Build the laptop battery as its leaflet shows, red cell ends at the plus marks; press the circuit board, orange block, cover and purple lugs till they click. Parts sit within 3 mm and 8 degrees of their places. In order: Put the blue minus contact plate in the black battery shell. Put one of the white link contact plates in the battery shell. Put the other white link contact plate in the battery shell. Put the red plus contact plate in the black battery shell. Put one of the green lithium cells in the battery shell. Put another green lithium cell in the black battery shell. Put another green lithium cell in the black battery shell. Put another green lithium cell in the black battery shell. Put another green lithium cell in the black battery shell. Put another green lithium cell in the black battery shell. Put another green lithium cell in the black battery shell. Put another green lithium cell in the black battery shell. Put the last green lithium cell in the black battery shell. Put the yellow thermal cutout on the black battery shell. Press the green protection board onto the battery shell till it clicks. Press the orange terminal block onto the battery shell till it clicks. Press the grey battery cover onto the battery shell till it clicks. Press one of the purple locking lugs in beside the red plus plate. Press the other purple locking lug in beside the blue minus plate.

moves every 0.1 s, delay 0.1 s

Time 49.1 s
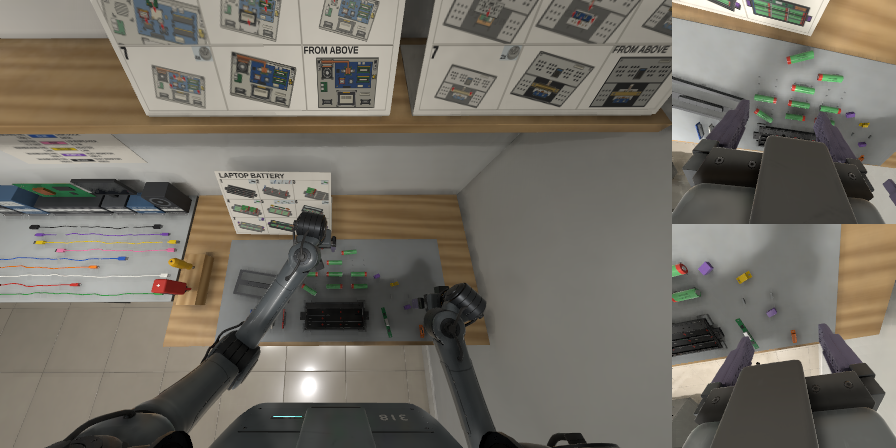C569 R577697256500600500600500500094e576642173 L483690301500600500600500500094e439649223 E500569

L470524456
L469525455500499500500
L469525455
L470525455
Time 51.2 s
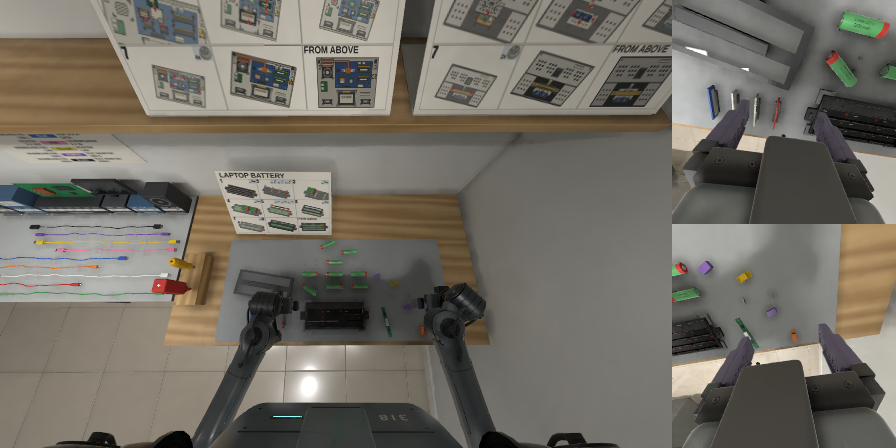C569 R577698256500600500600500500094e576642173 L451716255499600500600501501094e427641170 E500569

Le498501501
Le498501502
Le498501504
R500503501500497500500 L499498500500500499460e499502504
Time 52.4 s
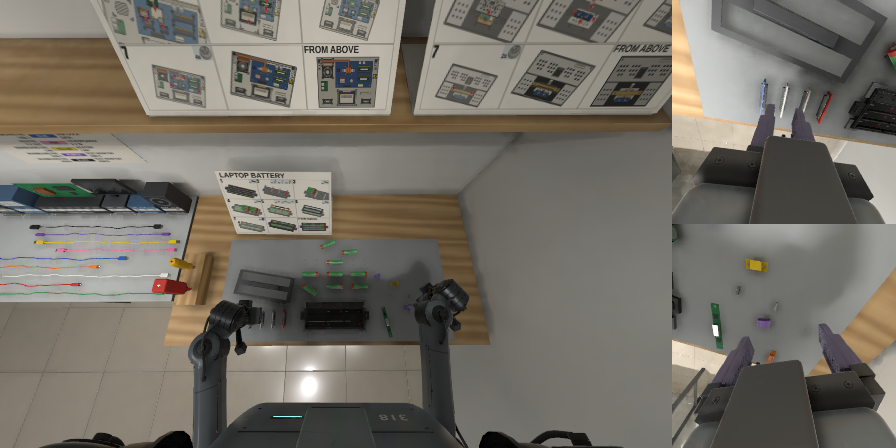C569 R578716261500600500580500561094e552646179 L426715246501600500600499501022e444639163 E500569

R500504501500489500500 L480502494
R500501501 L488501497e502502505
L495501499500500500500e500502503
R500500500500500500500 Le499500501
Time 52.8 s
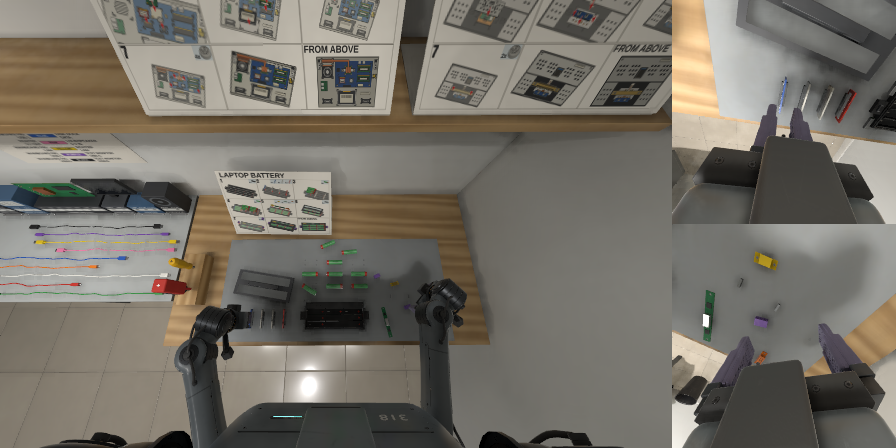C569 R578717261500600500570500572094e550645180 L419715244500600500600500500022e449639166 E500569

L500500500
hold
hold
L499511500
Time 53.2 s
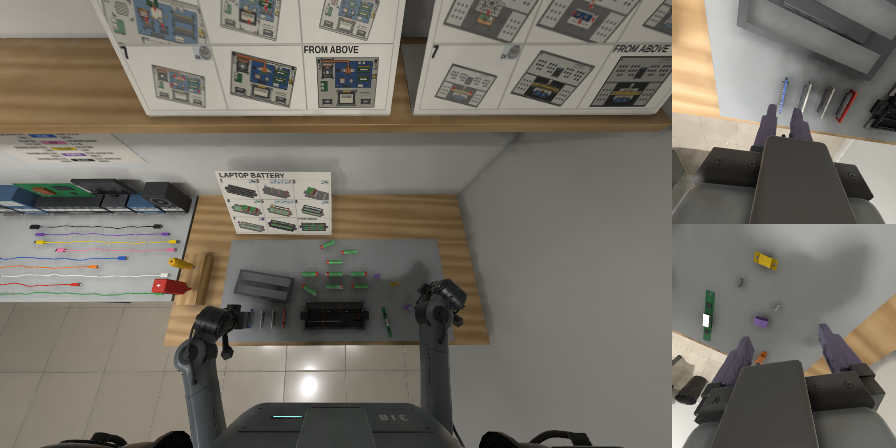C569 R578717261500600500570500572094e550645180 L419716244500600500600500500022e449639166 E500569

L499523500
L498527500
L499527500
L501521501
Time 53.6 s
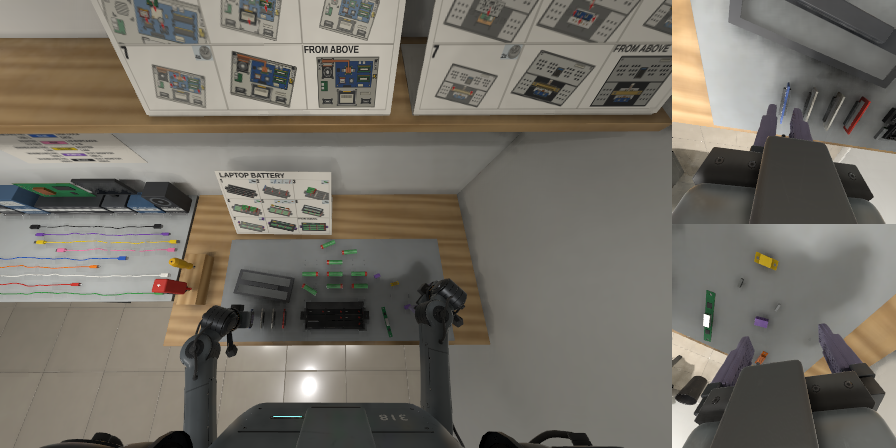C569 R578717261500600500570500572094e550645180 L418727244500600500600500501022e436639164 E500569

L500514500
L500507500
hold
hold
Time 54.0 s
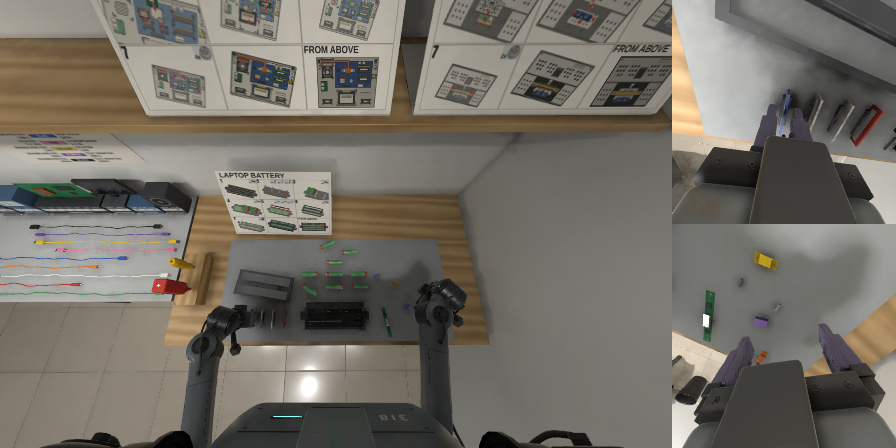C569 R578717261500600500570500572094e550645180 L418731244500600500600500500022e433639165 E500569

L500499500500500500478
hold
L500500500
hold
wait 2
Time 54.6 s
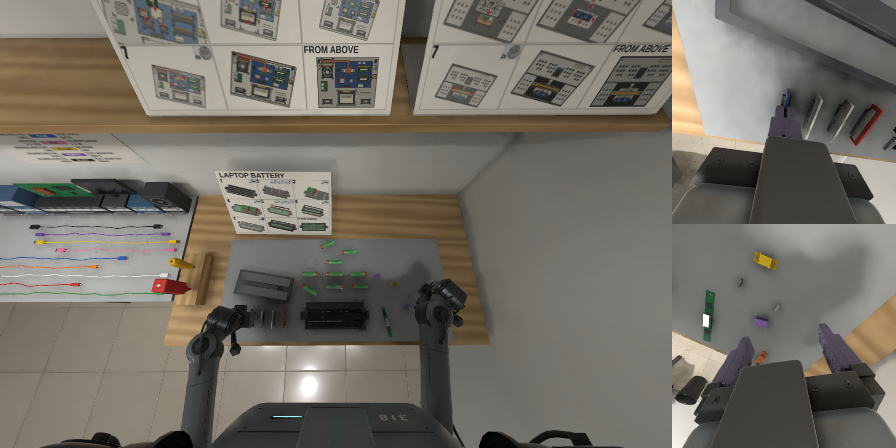C569 R578717261500600500570500572094e550645180 L418731244500600500600500500002e433639165 E500569

L501498501
L502489501
L507479500
L524478499
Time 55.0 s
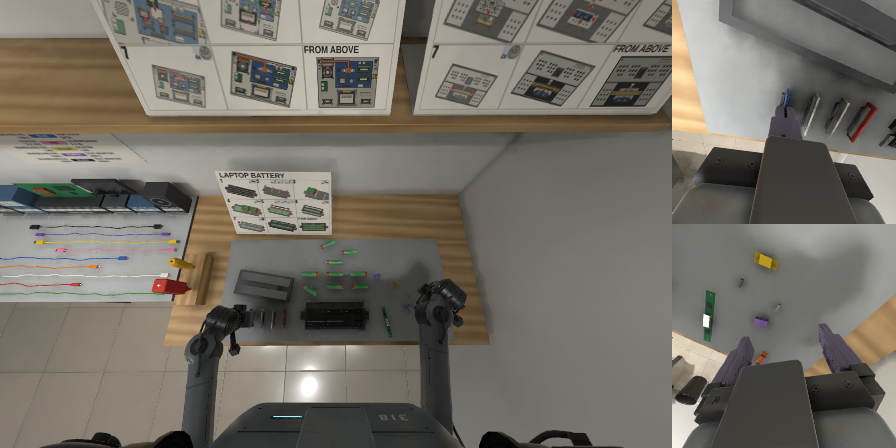C569 R578717261500600500570500572094e550645180 L420726244500600500600500500002e437639164 E500569

R501500500 L540482500
L550489501
L555497500
L557500500
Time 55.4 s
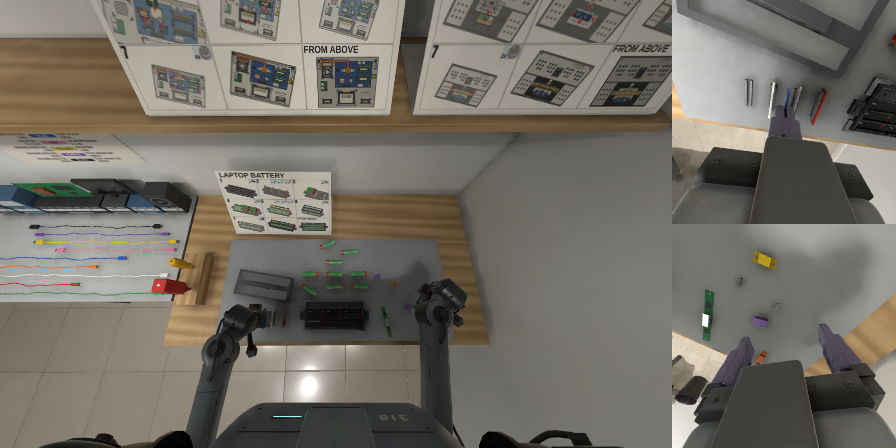C569 R578717261500600500570500572094e550645180 L437720244499600500600501501002e431636160 E500569

L557500500
L554501500
L548503499
L539506500
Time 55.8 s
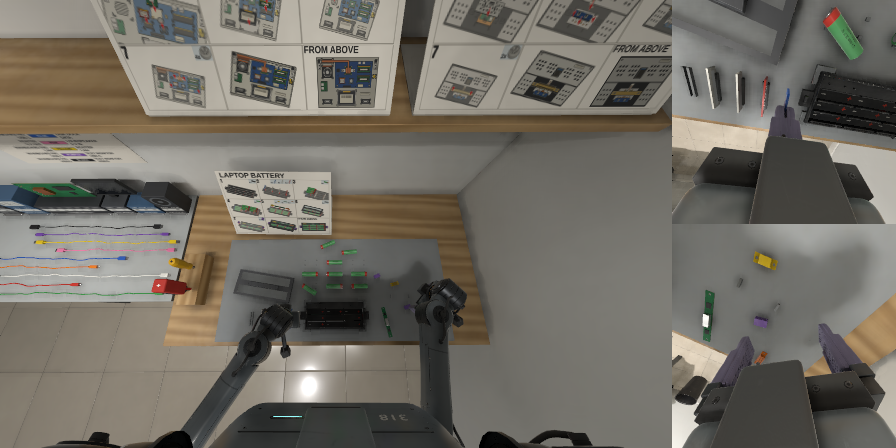C569 R578717261500600500570500572094e550645180 L461721244499600500600501501002e415639170 E500569

L529509500
L517509500
L507508499
L502505499
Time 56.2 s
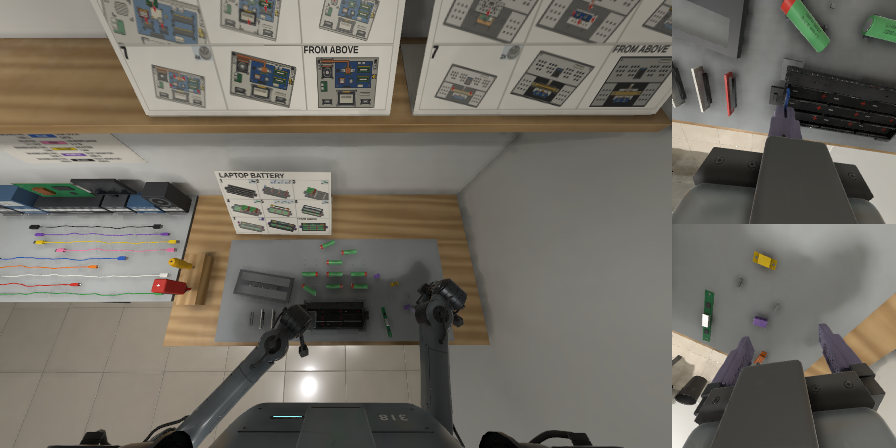C569 R578717261500600500570500572094e550645180 L472725244500600500600500501002e414642179 E500569

hold
L500500501
hold
hold
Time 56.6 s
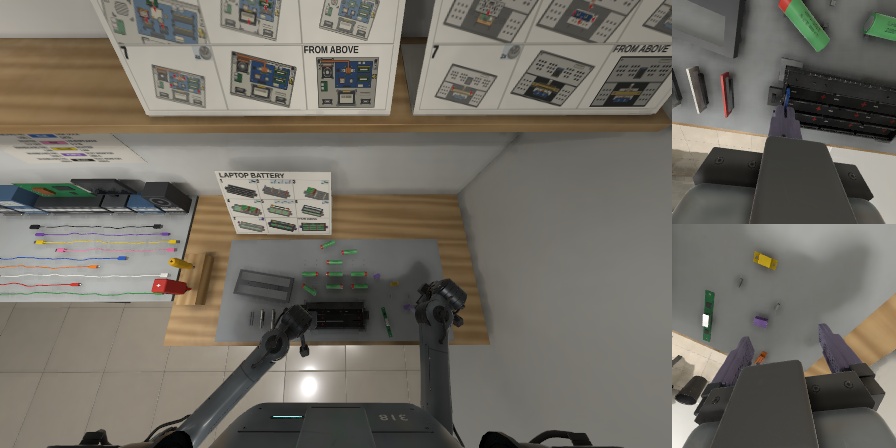C569 R578717261500600500570500572094e550645180 L472725244500600500600500501002e414643180 E500569

hold
L500501500
L500502501
L501503501
L500505501
L500506500
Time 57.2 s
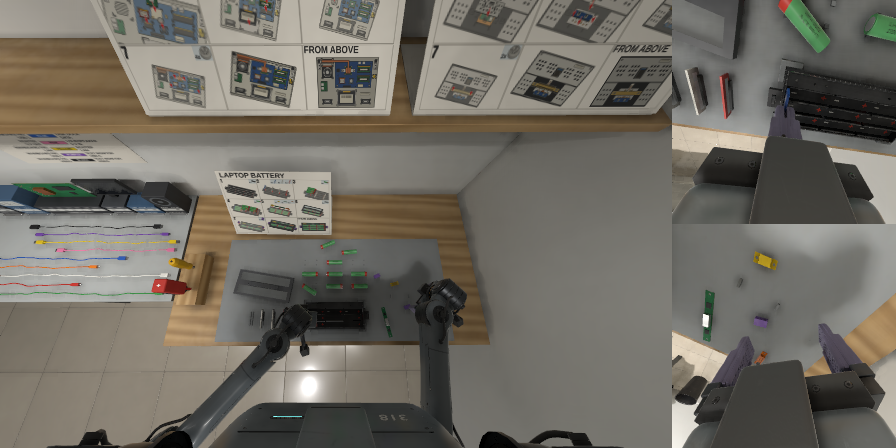C569 R578717261500600500570500572094e550645180 L472726244500600500600500500002e415643180 E500569

L500506500
L500505500
L500505500
L500504500
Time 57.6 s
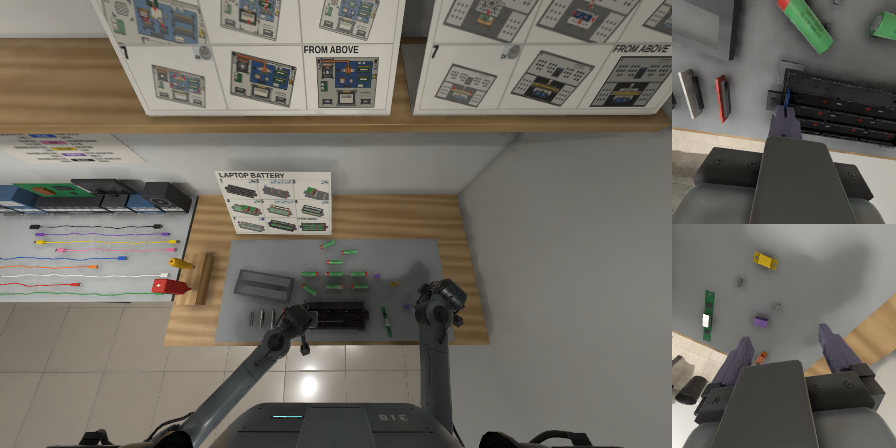C569 R578717261500600500570500572094e550645180 L472729244500600500600500500002e416643181 E500569

L500503500
hold
hold
L500501500500500500520
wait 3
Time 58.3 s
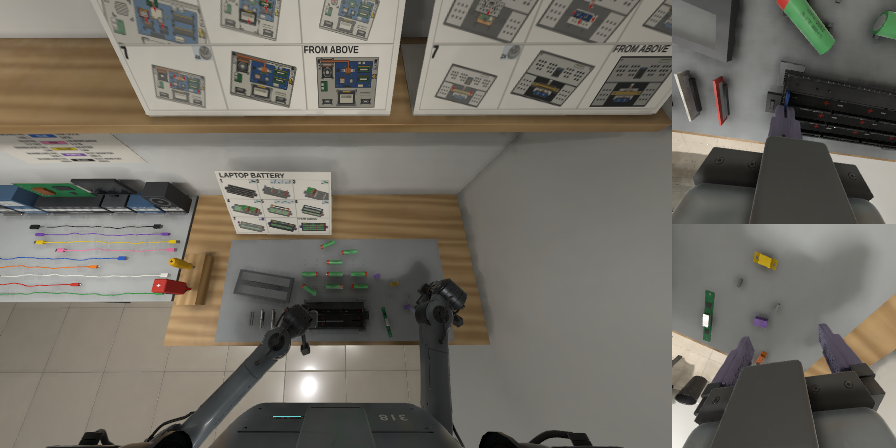C569 R578717261500600500570500572094e550645180 L472730244500600500600500500002e416643181 E500569

hold
hold
L499496500
L497486500
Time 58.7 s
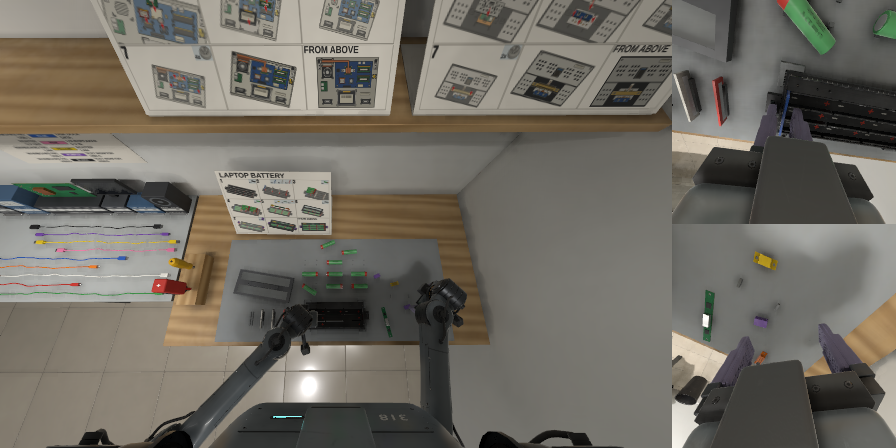C569 R578717261500600500570500572094e550645180 L472729245500600500600500501022e416643181 E500569

L488479499
L469481500
L453488500
L449495500
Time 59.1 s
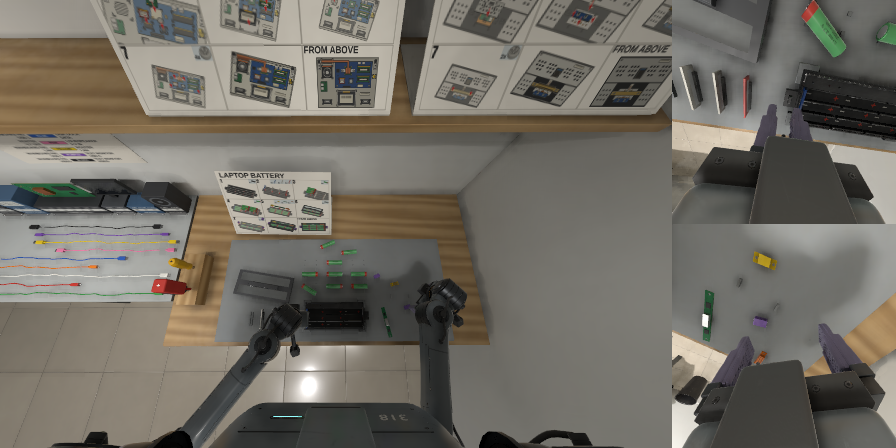C569 R578717261500600500570500572094e550645180 L462722245500600500600500500022e414641174 E500569

L453500500
L460502500e518495483
L469502500e512497492
L480504500
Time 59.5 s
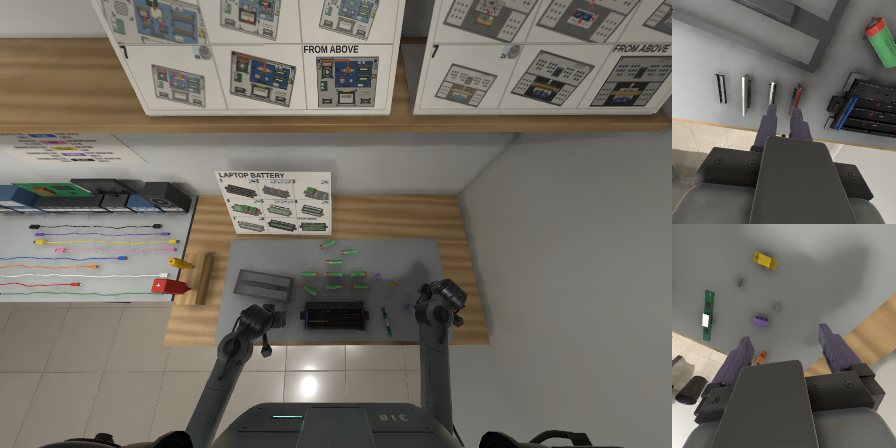C569 R578717261500600500570500572094e550645180 L443722244500600500600500500022e423637162 E500569

L490505500
L497503500
hold
hold
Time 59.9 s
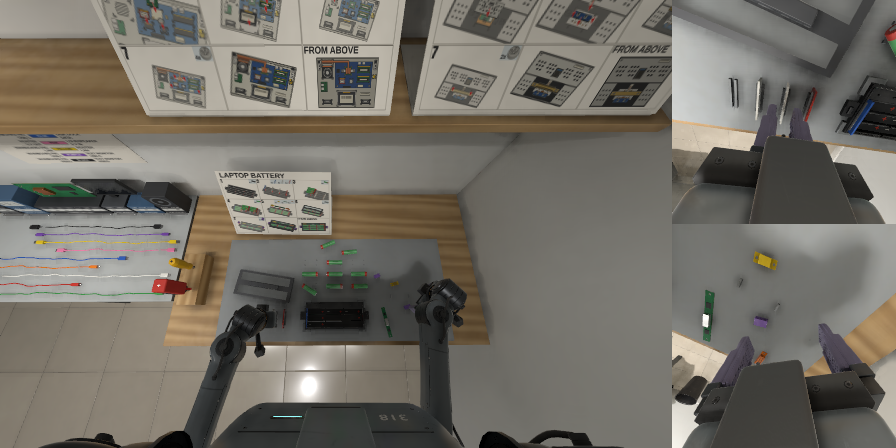C569 R578717261500600500570500572094e550645180 L439724244500600500600500500022e425637162 E500569

L500509500
L500517500
L500516500
L500511500
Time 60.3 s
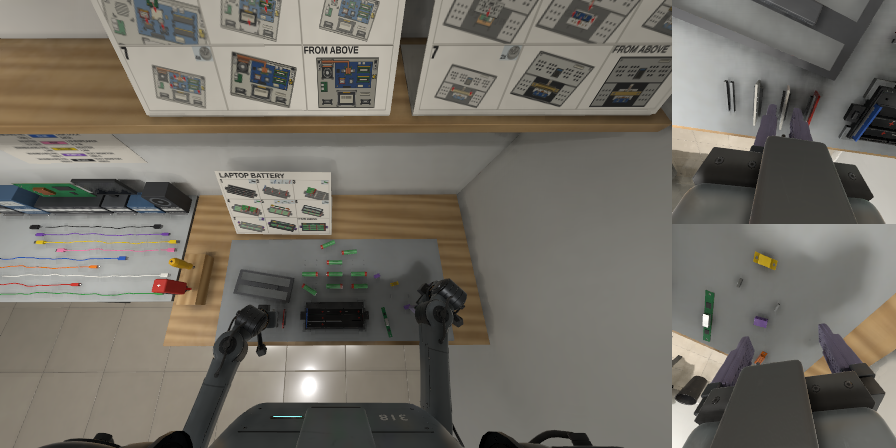C569 R578717261500600500570500572094e550645180 L439728244500600500600500500022e423637163 E500569

L500506500
hold
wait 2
L500500500500500500478
hold
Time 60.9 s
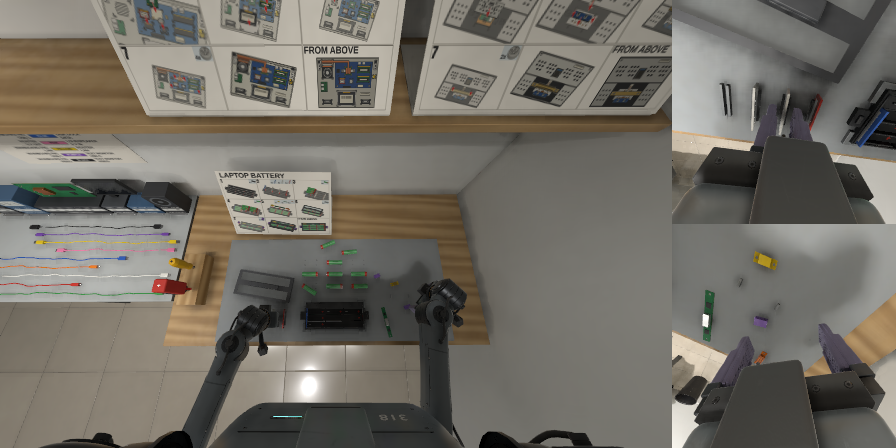C569 R578717261500600500570500572094e550645180 L439731244500600500600500500022e422638164 E500569

hold
hold
hold
hold
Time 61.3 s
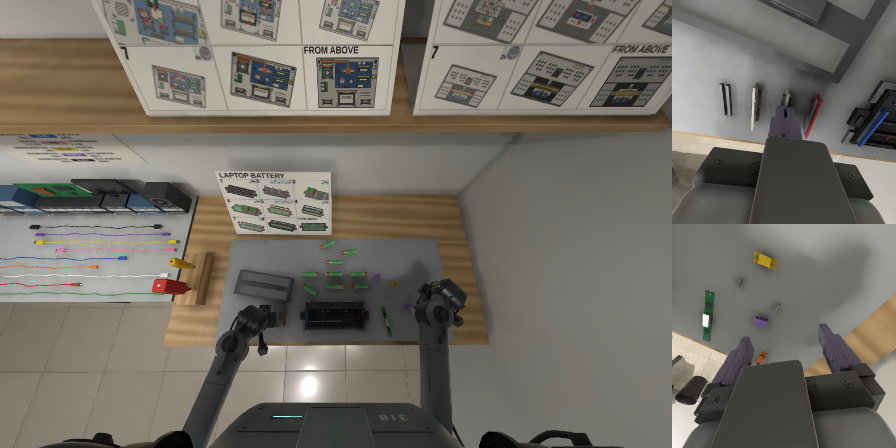C569 R578717261500600500570500572094e550645180 L439731244500600500600500501002e422638164 E500569

L502493500
L505481500
L520476500
L541480501
